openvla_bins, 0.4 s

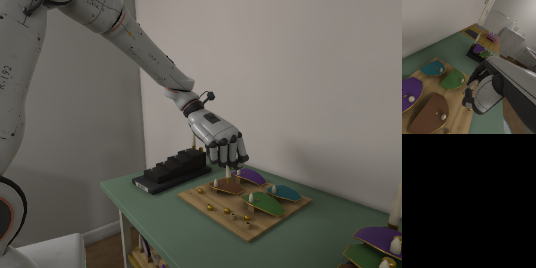R 82 106 697, 18 94 30, 66 11 -74, 0, tips 24 51 154, 27 79 156, 9 64 89, -15 61 80, -32 60 72. Camera 379, -1 -98 -22

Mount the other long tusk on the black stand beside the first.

106 101 196 127 93 120 0 128 128 128 128 128 128 128 128 128 128 128 128 128 128 128
